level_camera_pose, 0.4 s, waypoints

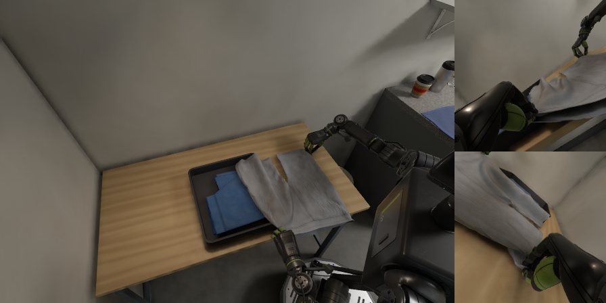R 415 1012 878, -25 96 -8, -92 -26 -28, 1, tips 16 33 122, 22 49 125, 4 50 125, -12 48 122, -28 49 109. L 182 943 386, -12 78 61, 17 62 -76, 0, tips 12 -43 123, 21 -49 125, 4 -52 127, -12 -47 122, -27 -49 109. Base. Camera 1029, -3 75 66, 100 4 0
R604753469475596492408474472001t500500500i500500500m500500500r500500500l500500500 L546736346488578561517562424000t500500500i500500500m500500500r500500500l500500500 B500500500

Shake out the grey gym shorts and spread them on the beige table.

R604755469475596492407474474000t505537481i497477488m501489493 L546736347488579560518562423000t510459473i496525485m501517490r500499500
